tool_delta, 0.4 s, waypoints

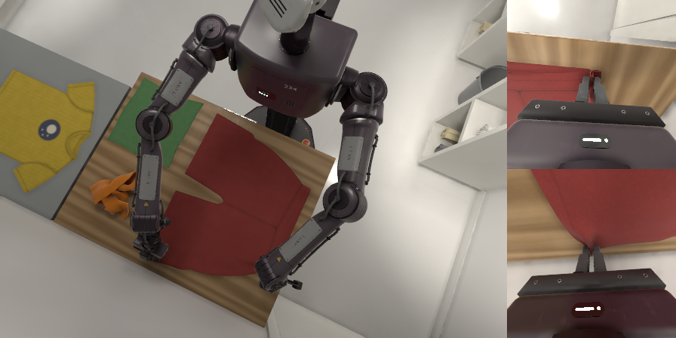R -373 1143 -110, -21 86 -46, 91 0 -42, 7. L 63 1145 -153, -1 100 0, -42 0 -91, 9. Base. Camera 2011, 0 98 19, 100 0 0

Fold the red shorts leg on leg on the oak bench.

R502507503500501500501 L501491504500501500498
